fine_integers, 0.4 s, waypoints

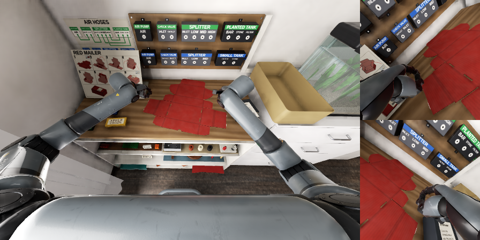R 591 -235 928, 1 0 -100, 98 -19 1, 0, tips 35 77 94, 30 110 121, 6 40 65, -13 38 59. L 642 214 895, -1 0 -100, -97 25 1, 0, tips 35 -77 95, 30 -110 120, 6 -40 64, -13 -38 59. Base. Head 0 55. Camera 122 0 1423, 57 0 -82, 0 -100 0
59148,-23487,92778,24174,19957,83,0,3509,7716,9449,2951,11003,12100,560,4030,6483,-1304,3780,5918,64240,21373,89520,19224,-24749,-147,0,3494,-7737,9471,2955,-11026,12043,560,-3982,6427,-1305,-3790,5916,0,0,0,-17,9607

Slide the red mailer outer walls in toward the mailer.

59212,-23507,85235,24160,19986,114,0,3504,7707,9451,2959,10991,12106,560,4078,6465,-1319,3713,5984,68463,17114,84670,18818,-25149,-72,0,3567,-7708,9536,2963,-11012,12048,560,-3985,6418,-1293,-3794,5907,-2,0,-3,-10,9606
